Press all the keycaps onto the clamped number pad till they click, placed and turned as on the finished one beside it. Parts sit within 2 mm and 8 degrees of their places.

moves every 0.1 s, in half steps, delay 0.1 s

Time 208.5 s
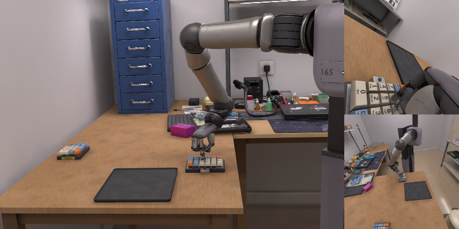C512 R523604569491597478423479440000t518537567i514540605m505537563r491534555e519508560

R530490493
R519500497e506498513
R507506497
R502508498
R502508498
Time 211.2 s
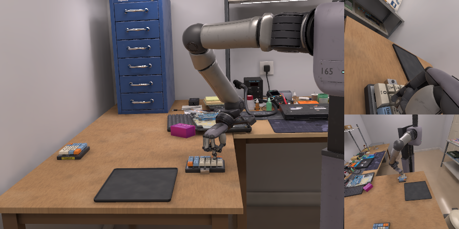C512 R532605568490597478423478440000t518537567i515539604m505537563r491534555e521509564

Ri500502501
hold
R500516500
hold
R500512500
R500498500
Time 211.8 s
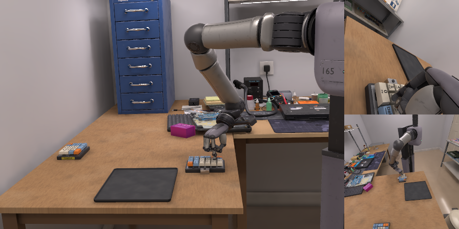C512 R532605568489597478423478440000t518537567i515541605m505537563r491534555e522509565

R503484496
R514480486
R528480478i500499500
R528492478
R516500486
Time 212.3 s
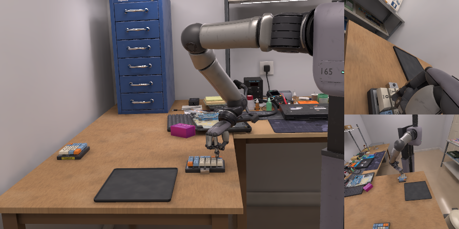C512 R535603566490597479423479440000t518537567i515541605m505537563r491534555e520508562

R507506495
R502506498
R502508498
R502510498
R502516498
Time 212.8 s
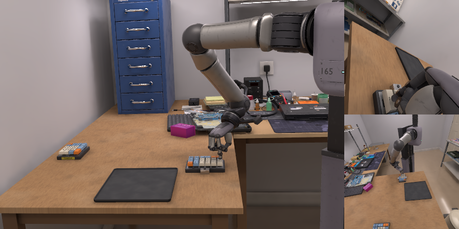C512 R536604565490597478423479440000t518537567i515540604m505537563r491534555e521509564

R502520500
R502516500
R500514500
Ri500501500
hold
Ri499502501
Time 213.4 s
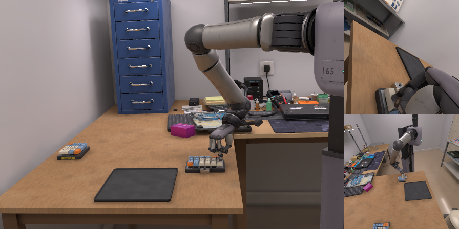C512 R536605565490597478423478440000t518537567i515540604m505537563r491534555e522509566

R500512500
R500498500
R496484497
R479480491
R466480483i499500500
R470492483i500499500
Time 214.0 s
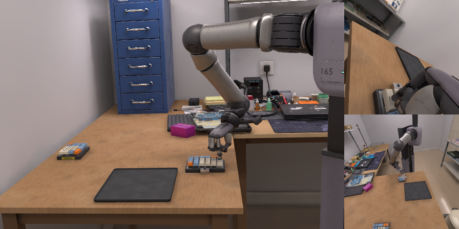C512 R535604565491597478423479440000t518537567i514541605m505537563r491534555e521509563

R481500489
R492506497
R498506498
R500508498
R500510498
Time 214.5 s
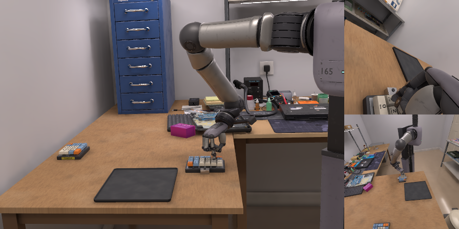C512 R531604563491597478423479440000t518537567i514540604m505537563r491534555e519508560

R502516498
R504520501
R504518501
R502518500
Ri500501500
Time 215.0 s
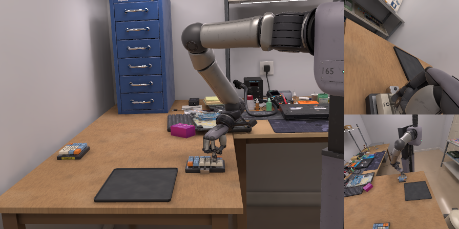C512 R532605563490597478423478440000t518537567i514540604m505537563r491534555e520508562

hold
hold
hold
R500500500i500499500
R498484500
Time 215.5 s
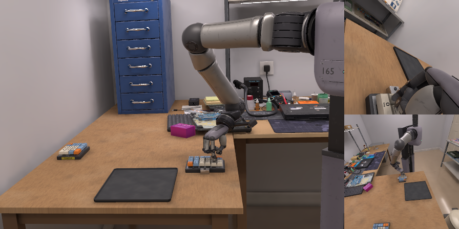C512 R531605563489597478423478440000t518537567i514541604m505537563r491534555e520509562

R482480499i500497499
R468480499i500499500
R470490497
R482500499
R494506499i500501500
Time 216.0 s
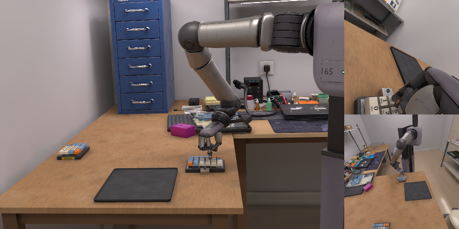C512 R527602564491597478423479440000t518537567i515540604m505537563r491534555e518507558

R498508500
R500508498
R502510498i500501501
R502516498
R504520501
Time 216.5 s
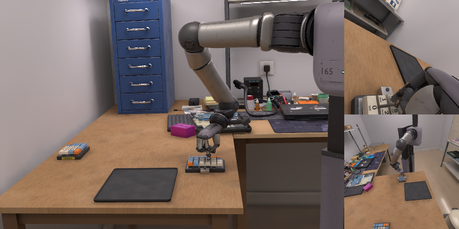C512 R526604564491597478423479440000t518537567i515539604m505537563r491534555e518507559

R504518501
R502516500
Ri499501500
hold
Ri499502501
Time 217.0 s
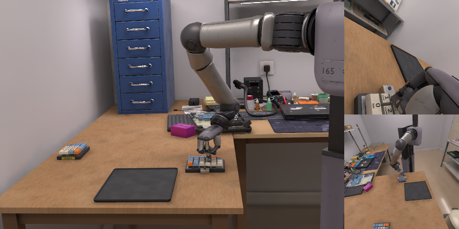C512 R527605564490597478423478440000t518537567i515538603m505537563r491534555e519508560

R500512500
R500496500
R498480500i499505501
R498478500
R500482498i500502501e499488494
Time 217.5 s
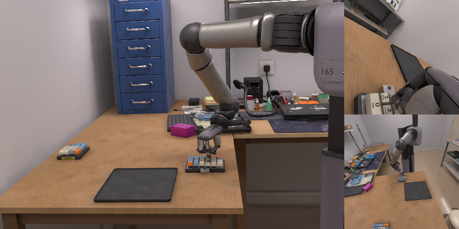C512 R527604564491597478423479440000t518537567i515540604m505537563r491534555e518507558

hold
Ri500501500
hold
R500500498
R499500496i500498500
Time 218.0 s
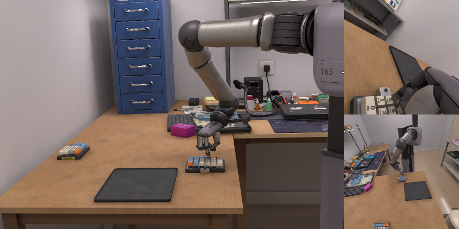C512 R527603564490597478423479440000t518537567i515540604m505537563r491534555e518506558

R499502494500498500500
R499504494i500499500
R499504496i500501500
R500504498
R500506498
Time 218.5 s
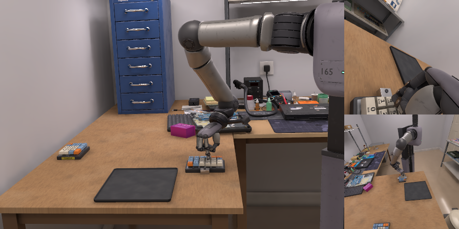C512 R526603564491597478423479439000t518537567i515540604m505537563r491534555e518506558

R502508498
R500510498i500501500
R502516500
R502520500i500501500
R504516501i499503501
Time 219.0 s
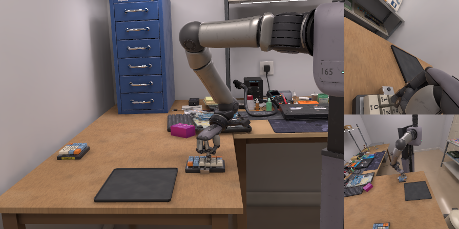C512 R526605564491597478423479439000t518537567i515537604m505537563r491534555e519507560

hold
Ri499503501
R500516500i500501500
hold
R500514500
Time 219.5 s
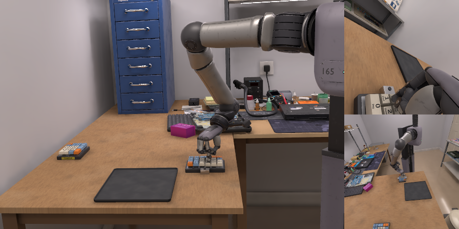C512 R527605564490597477424478439000t518537567i515539604m505537563r491534555e519508561

R500498500
R498484500
R482478501
R470480499i500501500
R472490498i499503501
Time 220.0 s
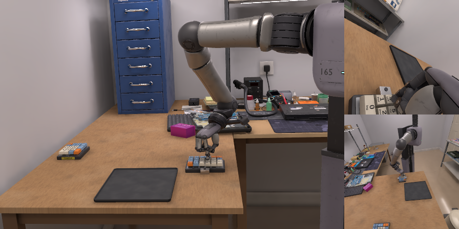C512 R525603564491597478423479439000t518537567i515538604m505537563r491534555e518507558

R482500499
R494506501i500501501
R498506500i500501500
R500508498i500501500
R500510498
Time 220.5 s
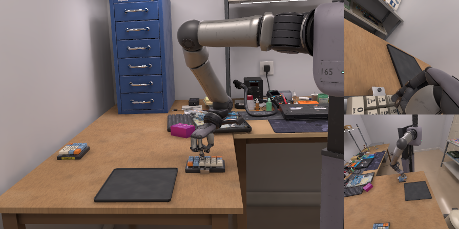C512 R522604564491597478423479439000t518537567i515539604m505537563r491534555e517506557

R502516498i500499500
R504520501
R504518501i500499500
R502518500i500501500
hold
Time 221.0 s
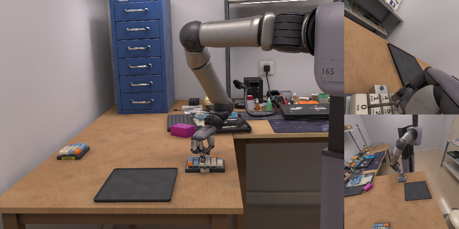C512 R522605564490597478423478440000t518537567i514540605m505537563r491534555e518507559

Ri500502501
Ri500502501
R502512498
R500498498
R496484497
R482480497i500499500
